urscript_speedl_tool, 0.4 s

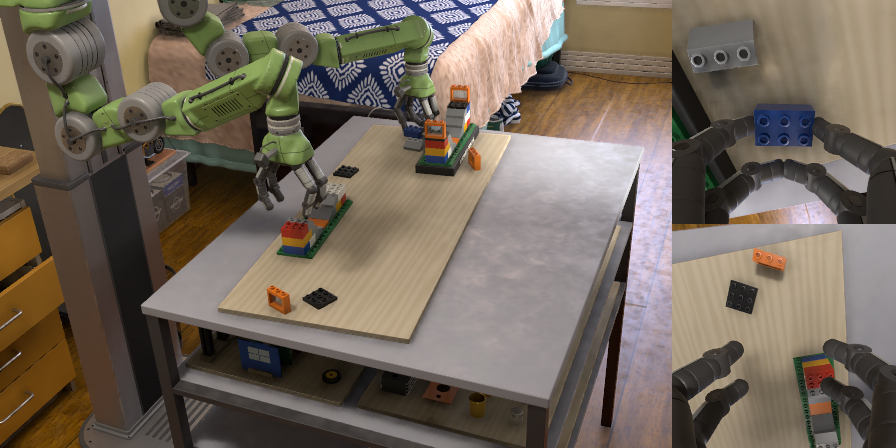R -135 742 1449, 0 100 0, -87 0 49, 66, tips 19 -41 147, 18 41 147, -18 40 146, -18 -41 146. L 154 889 2132, 0 100 0, -75 0 66, 41, tips 19 28 146, 18 -29 146, -18 -5 138, -18 5 138. Base. Camera 923, -3 48 88, 100 7 0

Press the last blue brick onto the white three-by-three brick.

speedl(in_tool([0.000, 0.000, 0.000, 0.00, 0.00, 0.00]), a=5) # right
rq_move(122) # right
set_thumb([0.000, 0.000, 0.000]) # right
set_index([0.000, 0.000, 0.000]) # right
set_middle([0.000, 0.000, 0.000]) # right
set_ring([0.000, 0.000, 0.000]) # right
speedl(in_tool([0.116, -0.022, -0.088, 0.00, 0.00, -0.10]), a=5) # left
rq_move(203) # left
set_thumb([0.000, -0.011, -0.004]) # left
set_index([0.000, 0.007, -0.005]) # left
set_middle([0.000, 0.001, 0.010]) # left
set_ring([0.000, -0.001, 0.009]) # left
set_base([0.000, 0.000, 0.000])
